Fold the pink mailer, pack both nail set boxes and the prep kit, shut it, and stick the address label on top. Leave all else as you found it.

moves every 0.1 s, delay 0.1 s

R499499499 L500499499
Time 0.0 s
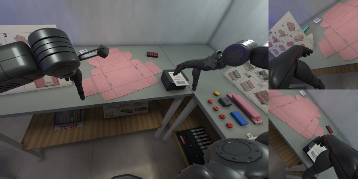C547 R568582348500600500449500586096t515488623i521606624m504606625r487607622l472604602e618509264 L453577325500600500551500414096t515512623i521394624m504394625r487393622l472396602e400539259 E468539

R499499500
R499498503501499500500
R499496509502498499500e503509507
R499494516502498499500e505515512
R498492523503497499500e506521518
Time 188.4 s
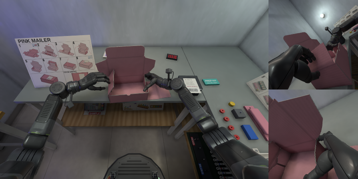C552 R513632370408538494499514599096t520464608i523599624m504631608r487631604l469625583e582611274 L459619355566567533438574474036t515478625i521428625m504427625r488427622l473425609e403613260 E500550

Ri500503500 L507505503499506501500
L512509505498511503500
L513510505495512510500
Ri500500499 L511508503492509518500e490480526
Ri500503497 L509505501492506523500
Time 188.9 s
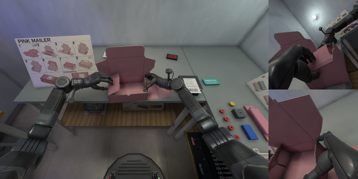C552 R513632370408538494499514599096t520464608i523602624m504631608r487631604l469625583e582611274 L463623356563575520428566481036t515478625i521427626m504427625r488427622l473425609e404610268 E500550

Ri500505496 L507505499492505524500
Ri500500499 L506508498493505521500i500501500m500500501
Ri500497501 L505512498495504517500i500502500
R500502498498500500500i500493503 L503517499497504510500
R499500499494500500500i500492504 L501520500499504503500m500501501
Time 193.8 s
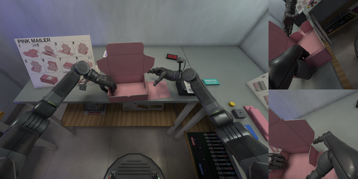C552 R528620370410543490499520598096t513465608i521600625m504631608r487631604l469625583e591604276 L462638355505600500400505492003t514461622i516443624m505442623r488441620l472441609e404596287 E500550

R516489474523491477500 L495501496
R514490473524491477500 L494501496500501500500
R514491472523491477500 L494501496500502500500
R514491472523492477500 L495501496500502500500
R514491472523492477500 L495500496500502500500
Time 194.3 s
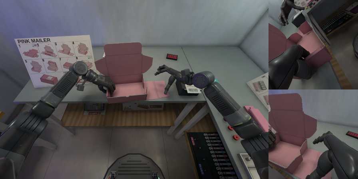C552 R538616357439579504483482597096t513465608i521600625m504631608r487631604l469625583e607600265 L460638354505600500400505494003t515460622i518443624m505442623r488441620l473441609e403596286 E500550

R514491472523491477500 L495500496
R514492471523491477500 L494500496500502500500
R512493473521492478500 L495500496t504468483i502522489m500511494r500502500l500501500
R507495483513495486500 L496500497
R502498494
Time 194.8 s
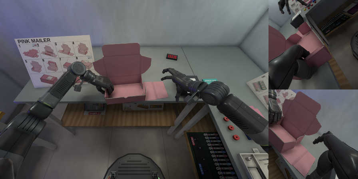C552 R546613344472590533457458580096t513465608i521600625m504631608r487631604l469625583e619592251 L458638353505600500400505497003t515460622i519442624m505443623r488442620l473442609e402596285 E500550

R500500500500499500500 Li500522490r500502500l500501500
hold
Li499521490m500511494r500503499l500501500
Lt502468483i498520491r501503499l500501500
Rt500502502i500501500m500499501
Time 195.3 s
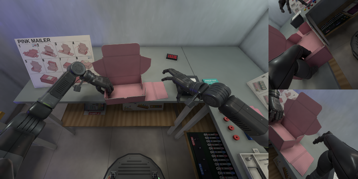C552 R546613343473590533456458579096t513465608i521600625m504631608r487631604l469625583e620591249 L458638353505600500400505497003t517461623i523443625m504443623r487443620l473443609e401596285 E500550

Rt501508507i500503499m500493506r500496504l500499502
Rt502515512i500505499m500485512r500490509l501495507 Lt501468483i499521490r500503499l501502500
Rt502519512i500505499m500482514r500481514l501488512
Rt501515508m500488509r500485511l501485514
Rm500489506 Li496519491r500503499l500499500
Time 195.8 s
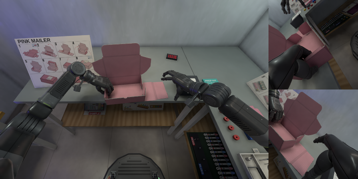C552 R546613343473590533456458579096t515482621i521606624m504615621r487617616l471615594e620591249 L458638353505600500400505497003t517461623i524443625m503443622r488443620l473444609e401596285 E500550

Rr500492504l501493505
hold
Rt500503501i500497501m500496501r500492502l501496502 Lt501476489i502518492m501508496l500501500
Rt500509501i500492501m500491500r500490501l501493504 L500499500500501500500t501491497i503507498m501503499r500501500l500501500
Rt500512501i500489501m500488500r500487500l500490505 L501498501500502500500t501500500i502500500m500499500r500499500l500499500
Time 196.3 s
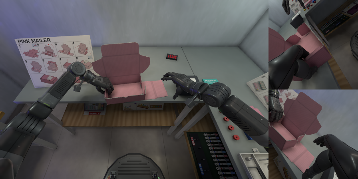C552 R546613343473590533456458579096t515489623i521604625m504605625r487605621l472602603e620591249 L458638353505600500400505497003t514461623i516443624m503443623r488444620l473444609e401596285 E500550

Rt500512501i500487500m500488500r500488500l500489505 L501498501500503500500t501501500i502498500r500498500l500498500
Rt500513500i500489500m500488500r500488500l500490504 L500497500500503500500t500501500i500498500m500498500r500497500l500497500
Rt500512500i500488500m500488500r500487500l500491502 L500497499t500502500i500498500m500498500r500497500l500497500
Rt500511500i500488500m500488500r500488500l500489501 Lt500507500i500495500m500493500r500493500l500493500
Rt500511500i500488500m500488500r500488500l500490500 Lt500515500i501488500m500487501r500488501l499486500
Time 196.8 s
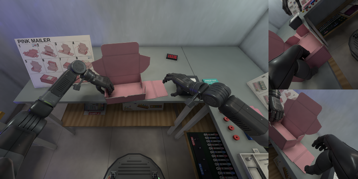C552 R546613343473590533456458579061t515509624i521584625m504585625r487584621l473586610e620591249 L458637353505600500400505501010t515465623i518439625m503440623r488441620l473440609e402595286 E500550

Rt500511500i500494500m500489500r500495500l500491499 Lt500513501i502490501m500489502r500488501
Ri500495500m500495500r500495500l500497499 Lm501494502l500491500
Rt500502500i500496500m500496500r500496500l500497500 Lm501498501
Rt500499500i500499500m500499500 Li501500500
Rt500506499i500496499m500497499 Ll500499500
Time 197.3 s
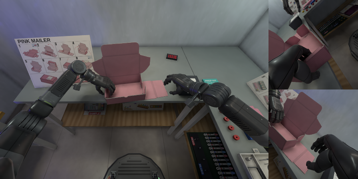C552 R546613343473590533456458579038t515520624i521573625m504573625r487574622l473576609e620591249 L458637353505600500400505501035t515479624i520428626m504428625r488428621l473426609e402595286 E500550

Rt500502500i500499500m500499500 L499499499
Rt500504500i500497500m500499500 L498499498
Rt500498500i500501500m500501500
Rm500501500 Li500499500
hold
hold
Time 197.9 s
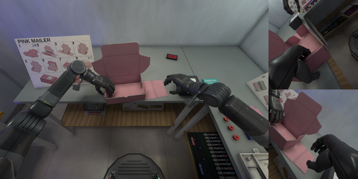C552 R546613343473590533456458579036t515521624i521572625m504572625r487573622l473575609e620591249 L458637352505600500400505501036t515479624i521428626m504428625r488428621l473425609e402595286 E500550

R496508512500498500500 L499475500500495499500
R493517526500496500500 L501453501501490499500
R491521532500494500500 L511452505503490502500e493486507
R491521532501494500500 L524467508504493505500e505488515
R492520531501495500500 L538487512507496509500
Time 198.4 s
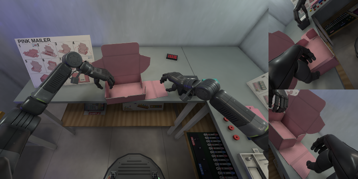C552 R543620354471591531450458576036t515521624i521572625m504572625r487573622l473575609e617593257 L461621354503600503401503489036t515479624i521427626m504428625r488428621l473425609e399592287 E500550

R493521530500495500500 L544507514508498511500
R494524524500496500500 L531528509506500507500
R495527516501497500500 L513542503503500503500
R496523506 L501542499
R498516501 L498531498
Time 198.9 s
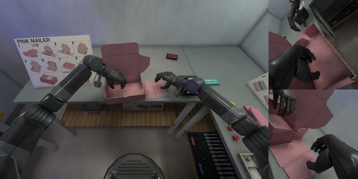C552 R540634367468590529445458572036t515521624i521572625m504572625r487573622l473575609e608596268 L475632359490599512401492486036t515479624i521427626m504428625r488428621l473425609e409593292 E500550

R500511499 L498522498
R501508498 L500517498
R501505492500502500500 L501509498500503500500
R501504486499504500500 L499508496500505500500
R501503483499506500500t500496501 L499507495499505501500
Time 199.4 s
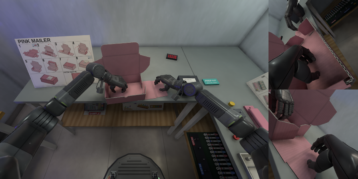C552 R540638366469590530446457573032t515526623i521572625m504573625r487573622l473575609e606598268 L475640359492599513401494489034t515479624i520431625m504428625r488428621l473425609e411597291 E500550

R501502482500506500500t500494501 L499507493499506501500i501496501
R501502481500505500500t500492502 L499507492499506501500i502495501
R501502481499505499500t501491502 L499507492499506502500
R502502481499506499500t501490502 L500507492499506502500i503494502
R502501481500505500500t501489502 L500507493499506502500i503493502
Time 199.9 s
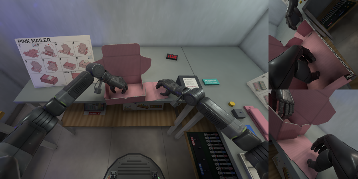C552 R541638357472590533454457578031t515526624i521572625m504573625r487573622l473575609e608602258 L476640357494599515400494498034t515479624i520431624m504428625r488428621l473425609e411597291 E500550

R502493478503501502500t500489502 L499507494
R503485473506497504500t500489501 Li502492502
R504485466509494507500t500493500 Li502491502
R504490460511492508500t500503499
R504494457513491509500t500506499 Li503490502
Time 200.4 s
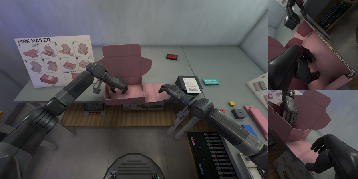C552 R542633342465584541455446571043t515515625i521572625m504573625r487573622l473575609e614601245 L476640357494599515400494502034t515479624i521431625m504428625r488428621l473425609e411597291 E500550

R503496459512491508500 Li503489502
R502497475507495505500
Li503489501
R499500499 Li502488501
hold
